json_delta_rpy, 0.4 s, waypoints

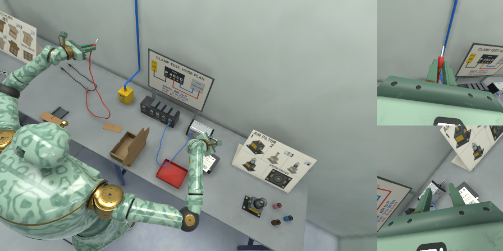R 560 -510 1175, 74 -29 -60, -55 -78 -30, 42. L 654 306 1344, 95 -21 -22, -23 -97 -5, 13. Base. Camera -13 -457 2064, 55 10 -83, 42 -89 17

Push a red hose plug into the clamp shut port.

{"right": {"position": {"x": -0.3, "y": 0.2, "z": 0.2}}, "left": {"position": {"x": 5.5, "y": -11.4, "z": -6.9}, "rotation": {"roll": -0.5, "pitch": -1.3, "yaw": -0.3}, "grip": 0.00}}
